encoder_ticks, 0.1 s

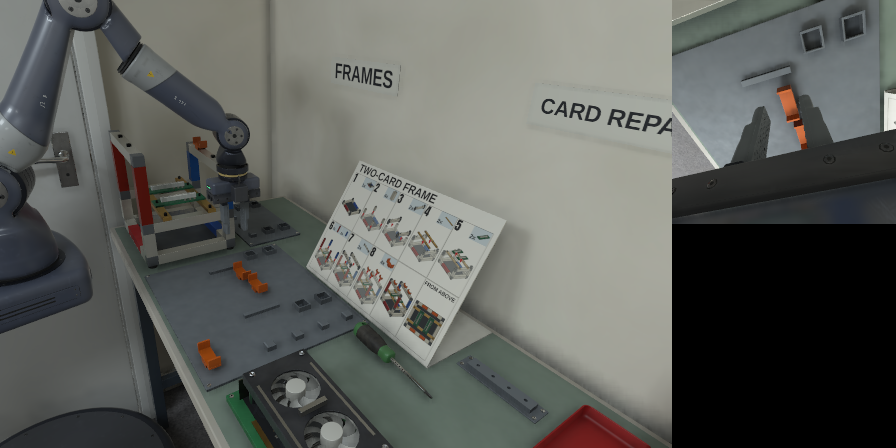R joints 23 36 93 0 51 -101, 459 -170 117, 0 0 -100, 98 -21 0, 33. Torso joints 516. Base. Camera -63 -953 547, 68 61 -41, 68 -73 5
2311,2462,3103,2049,2629,898,33,516,0,0,2048

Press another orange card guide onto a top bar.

2348,2523,3111,2046,2558,863,33,516,0,0,2048
